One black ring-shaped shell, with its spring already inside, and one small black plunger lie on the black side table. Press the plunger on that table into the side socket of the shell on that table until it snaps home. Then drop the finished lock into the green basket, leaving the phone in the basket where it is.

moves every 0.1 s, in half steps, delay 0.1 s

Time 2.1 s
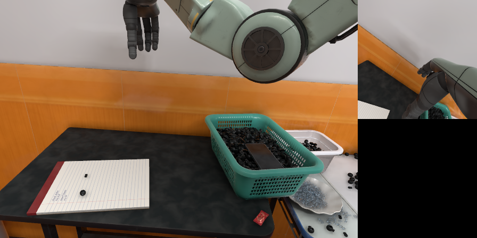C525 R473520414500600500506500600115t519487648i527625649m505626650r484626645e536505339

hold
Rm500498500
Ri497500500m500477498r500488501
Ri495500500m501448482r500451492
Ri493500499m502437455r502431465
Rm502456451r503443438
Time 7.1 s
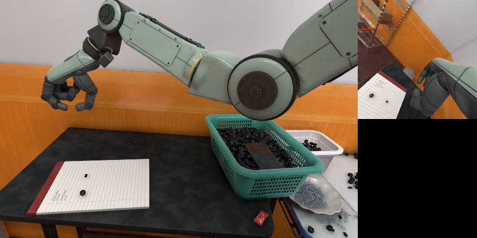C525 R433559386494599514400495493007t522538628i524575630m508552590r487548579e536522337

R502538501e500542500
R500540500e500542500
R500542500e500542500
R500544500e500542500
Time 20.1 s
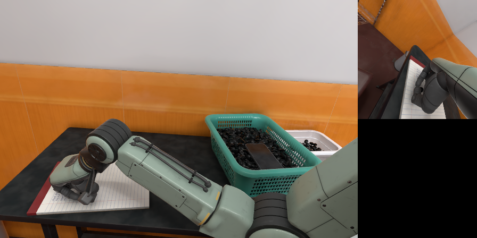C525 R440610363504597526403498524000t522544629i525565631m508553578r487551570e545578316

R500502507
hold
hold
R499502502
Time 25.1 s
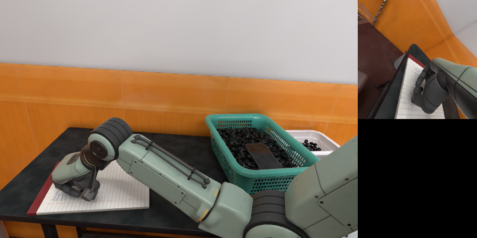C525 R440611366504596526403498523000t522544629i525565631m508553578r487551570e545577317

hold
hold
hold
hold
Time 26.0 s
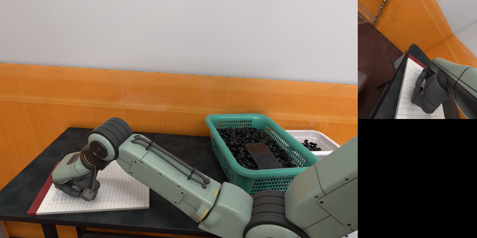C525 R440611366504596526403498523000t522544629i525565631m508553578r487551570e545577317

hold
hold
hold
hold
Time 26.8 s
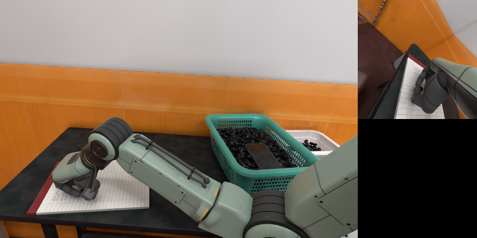C525 R440611366504596526403497523000t522544629i525564631m508553578r487551570e545577317

hold
R497498500
hold
R498500499500496500500
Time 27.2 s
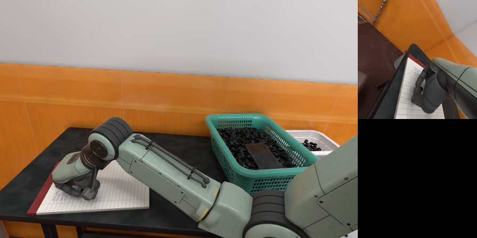C525 R439611366504596526403498523000t522544629i525564631m508553578r487551570e545577317

R500500500500494500500
R499500502500492500500
hold
hold
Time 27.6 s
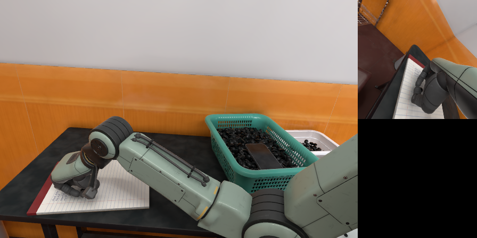C525 R439611366503596526402498519000t522544629i525564631m508553578r487551570e545577318

hold
hold
hold
hold
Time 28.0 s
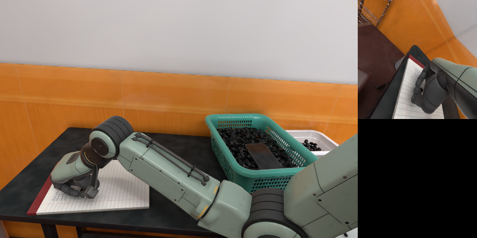C525 R439611366503596526402498519000t522544629i525565631m508553578r487551570e545577318

hold
hold
hold
R502500501500498500500
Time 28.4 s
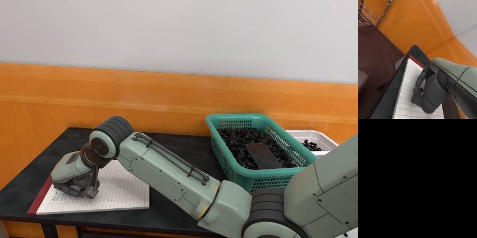C525 R439611366503596526402498519000t522544629i525565631m508553578r487551570e545577318

R502500501500496500500
R502500501500494500500
R500500500500494500500
R500500500500494500500
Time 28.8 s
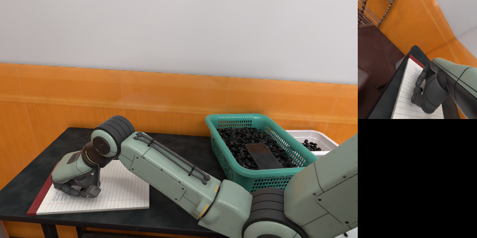C525 R439611367502596526401498515000t522544629i525565631m508553578r487551570e545577319

R500498500500494500500
R500498500500496500500
hold
hold
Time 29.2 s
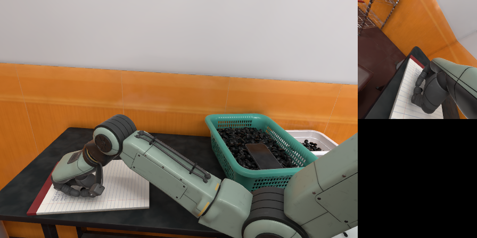C525 R439610367501596527401498512000t522544629i525565631m508553578r487551570e545577319

hold
hold
hold
hold
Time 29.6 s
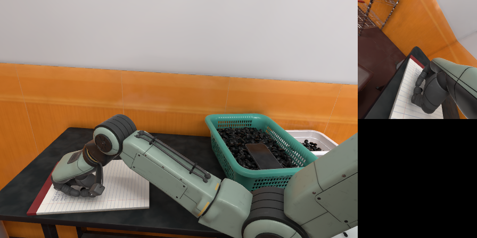C525 R439610367501596526401498512000t522544629i525565631m508553578r487551570e545577319

hold
hold
R500500500500498500500
R502500501500496500500
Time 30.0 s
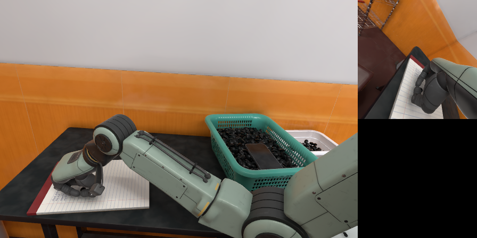C525 R439610367501596526401498512000t522544629i525565631m508553578r487551570e545577319

R500500503500494500500
R500500503500494500500
R502500501500494500500t500505498i500497499r500500499
hold
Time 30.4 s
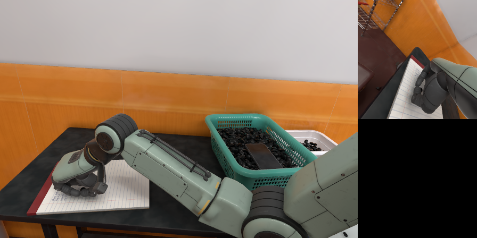C525 R439610367500596527400498508000t522544629i525565631m508553578r487551570e545577320

R500500500500498500500
Rt500504498
Rt500503498m500500501r500500502
Rm500500502
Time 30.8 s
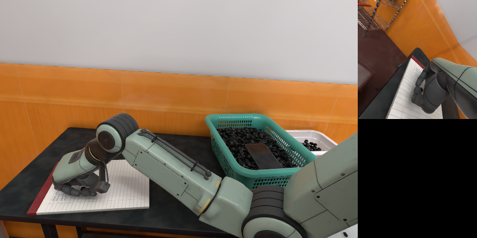C525 R439611367499596527400498506000t522544629i525565631m508553578r487551569e545577320

Rm500500503r500499503
hold
hold
hold
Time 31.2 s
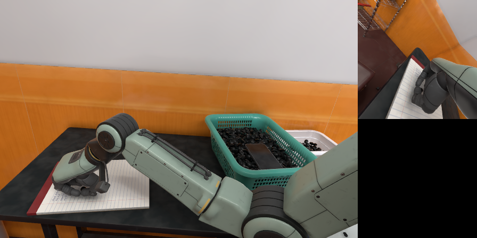C525 R439611367499596527400498506000t522544629i525565631m508553581r487550572e545577320

hold
hold
hold
hold
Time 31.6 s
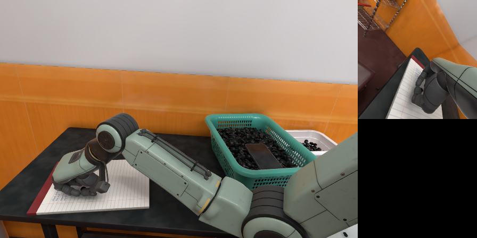C525 R439611367499596527400498506000t522544629i525565631m508553581r487550572e545577320

hold
R500500503
hold
hold
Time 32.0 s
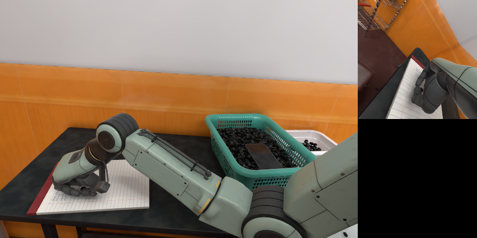C525 R439611367499596527400498506000t522544629i525565631m508553581r487550572e545577320

R500498500
hold
hold
hold
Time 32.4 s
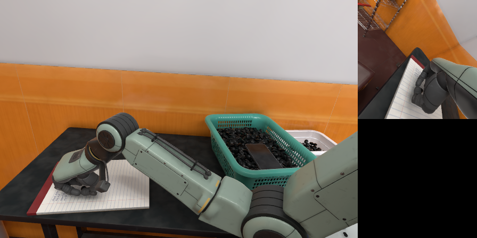C525 R439610367499596527400498506000t522544629i525565631m508553581r487550572e545577320

hold
hold
hold
hold
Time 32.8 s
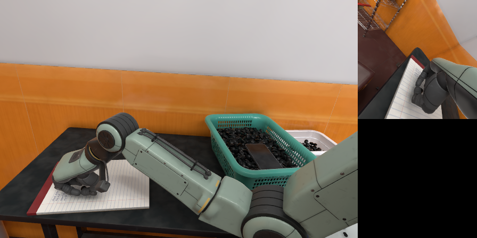C525 R439610367499596527400498506000t522544629i525565631m508553581r487550572e545577320

R499500502
hold
R502500501
R502500501
hold
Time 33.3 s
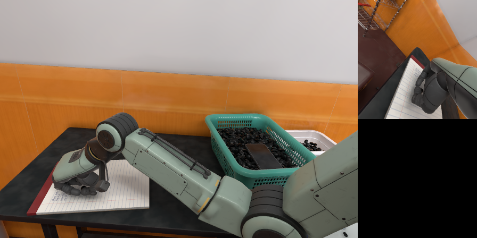C525 R439610368499596527400498506000t522544629i525565631m508553581r487550572e545577320

hold
hold
hold
hold
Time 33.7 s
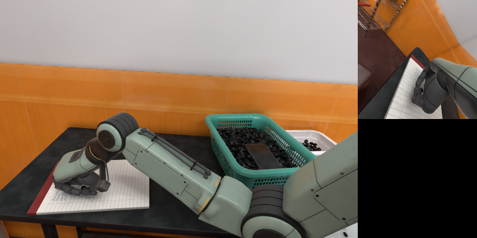C525 R439611368499596527400498506000t522544629i525565631m508553581r487550572e545577320

hold
R499500502
hold
hold
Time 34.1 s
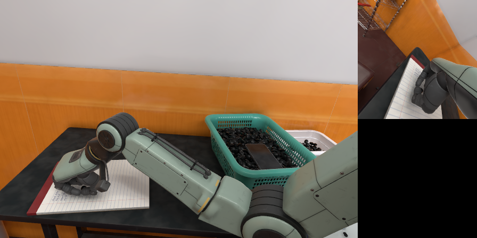C525 R439611368499596527400498506000t522544629i525565631m508553581r487550572e545576320

hold
hold
hold
R499498502
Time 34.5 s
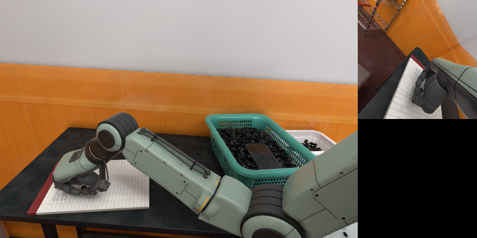C525 R439611368499596527400498506000t522544629i525565631m508553581r487550572e545576320

hold
R502500501t500502499m500500501r500500501
hold
R500500500
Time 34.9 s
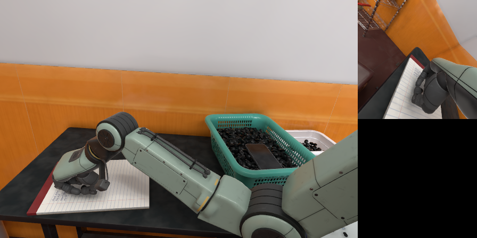C525 R439611368499596527400498506000t522544629i525565631m508553582r487550573e545576320

hold
hold
hold
hold
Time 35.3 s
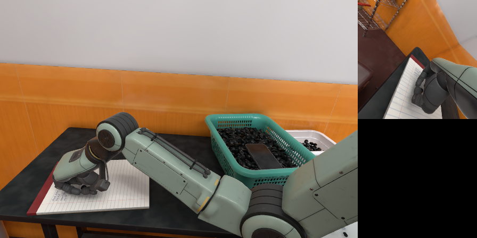C525 R439611368499596527400498506000t522544629i525565631m508553582r487550573e545576320

hold
R501500498500500507500
R502498497498500516500
R507498498499502524500
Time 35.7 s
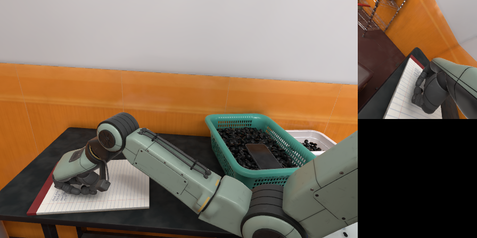C525 R439610368496596526400494506000t522544629i525565631m508553582r487550573e547578320

R507498498500502530500
R505498496498502532500
R504498498501502528500i501496497
R503500500501502518500t501503499m500500499r500500499
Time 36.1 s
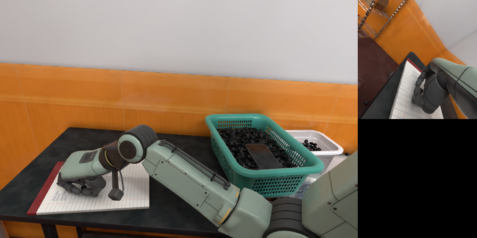C525 R439610367478594526403475507000t521544629i525565631m508553582r487550573e556582317

Rt501504499r500500498
Rm500500498r500501498
R500500500m500500498r500501498
Rm500500498r500501498
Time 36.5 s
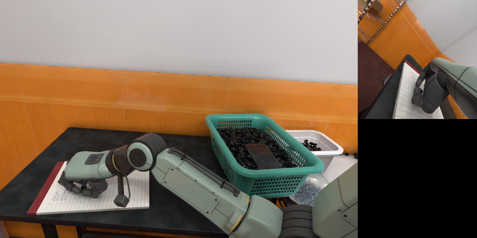C525 R439609367470592526406467508000t522544629i525564630m508553580r487550571e559583315

Rm500500498
hold
hold
hold
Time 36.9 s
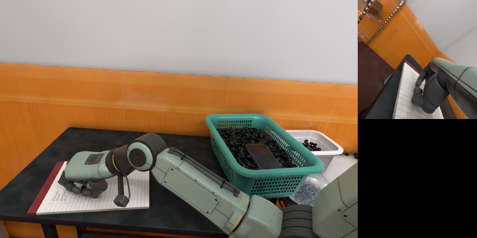C525 R439609367470592526406467508000t522544630i525564630m508553578r487551570e559583315

hold
hold
hold
R500500500497504488500
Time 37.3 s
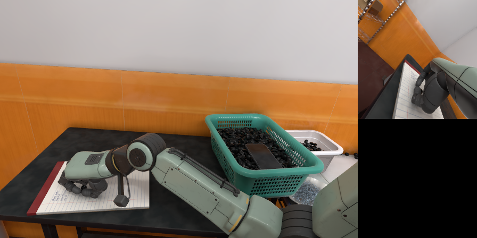C525 R439609367470592526406467508000t522544630i525564630m508553578r487551570e559583315

R497502500494510478500
R494500501494512475500
R497502500494512472500
R498500503495512471500
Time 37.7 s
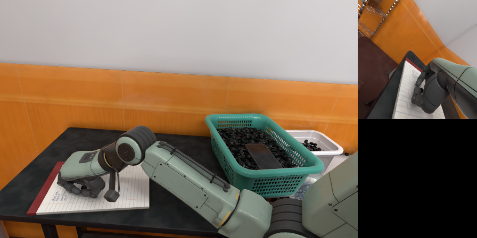C525 R439610367487596524403483516000t522544630i525564630m508553578r487551570e550580318

R496502502495512471500t500505497
R496502502494512472500
R495500504494510475500
R496500502496508479500
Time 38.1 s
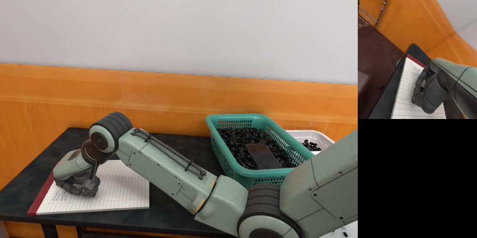C525 R439611368510598519403505525000t522544629i525565630m508553578r487551570e539573321

R499500502497506485500
R499498502
hold
R500500500
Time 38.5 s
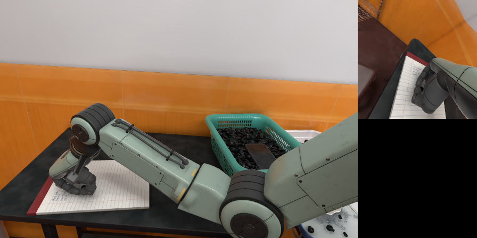C525 R439611368519597517405514528000t522544629i525565630m508553578r487551570e535570322

hold
hold
hold
hold
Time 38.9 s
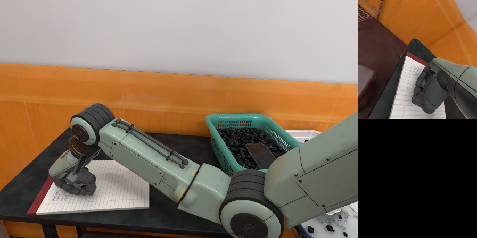C525 R439611368519597517405514528000t522544629i525565630m508553578r487551570e535570322

hold
hold
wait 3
R500498503
hold
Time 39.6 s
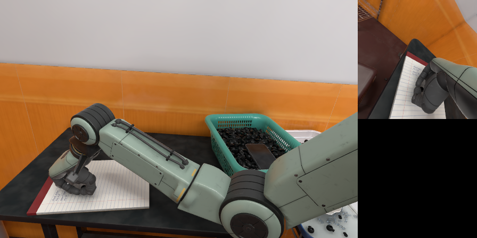C525 R439611368519597517405514528000t522544629i525565630m508553578r487551570e535570322

R500500503
hold
hold
hold
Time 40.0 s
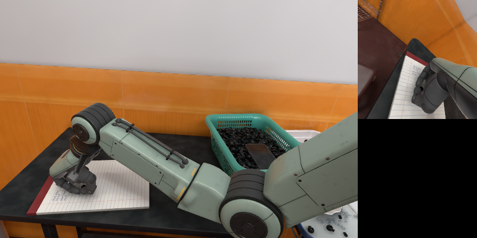C525 R439611369519597517405514528000t522544629i525565630m508553578r487551570e535570322

hold
hold
hold
hold
